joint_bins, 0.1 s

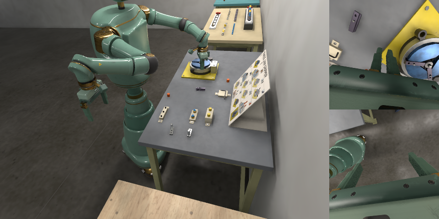R joints 83 17 77 118 39 139 -7, 162 -580 274, 0 0 -100, 0 -100 0, 110. L joints 70 31 -76 91 106 -112 -63, 482 150 118, -1 0 -100, -40 91 1, 12. Torso joints 419. Base. Camera 705 -1123 805, -30 71 -63, 94 32 -10

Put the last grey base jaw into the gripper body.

128 128 128 128 128 128 128 255 127 113 126 116 123 129 118 28 128 128 128 128
